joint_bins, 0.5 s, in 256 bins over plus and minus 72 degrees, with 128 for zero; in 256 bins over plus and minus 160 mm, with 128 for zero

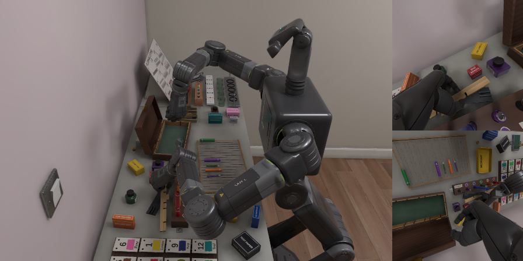R joints 100 46 -88 117 86 -91 -60, 435 -205 250, 57 -46 -68, -35 61 -71, 6, tips 15 31 124, 15 62 125, 7 44 74, -10 40 66, -22 39 60. L joints 65 27 -88 106 34 -71 93, 448 1 35, -10 -26 -96, -99 -4 11, 8, tips 16 -31 124, 15 -64 125, 6 -44 63, -10 -42 56, -22 -42 51. Torso joints 313. Base. Camera 310 999 980, 1 -83 -56, -100 -2 2

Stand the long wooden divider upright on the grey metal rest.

128 128 128 128 128 128 128 16 128 128 128 128 128 128 128 128 128 128 128 128 128 128 128 131 127 131 125 138 126 123 0 128 128 128 128 128 128 128 128 128 128 128 128 128 128 128 128 128 128 128
